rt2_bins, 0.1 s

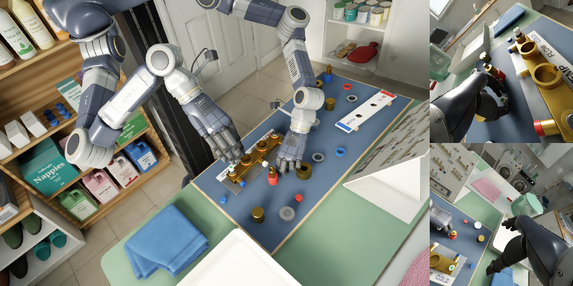R 493 -154 301, 0 0 -100, 100 0 0, 96, tips 15 -12 123, 21 106 124, 4 106 125, -13 107 122, -28 104 102. L 523 43 28, 0 0 -100, -20 98 0, 26, tips 15 -26 124, 24 -67 125, 7 -67 126, -10 -40 66, -22 -39 60. Base. Camera 894 -388 780, -62 33 -71, 64 74 -22

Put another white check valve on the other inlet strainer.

0 128 128 128 128 128 128 0 128 128 128 128 128 128 128 128 128 128 128 128 128 128 128 128 128 127 128 127 130 202 128 124 128 128 131 128 128 132 128 128 128 128 128 128 128 128 128 128
